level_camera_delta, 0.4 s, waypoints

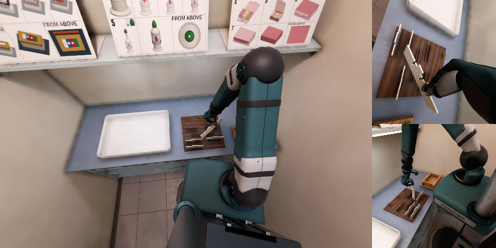R 188 769 437, 53 84 -5, -73 49 47, 0, tips 27 33 125, 20 45 118, 5 36 71. Base. Camera 963, 0 88 48, 100 0 0

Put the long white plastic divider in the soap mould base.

R618506507486519498500t497503500i500498499m500500500 B500500500
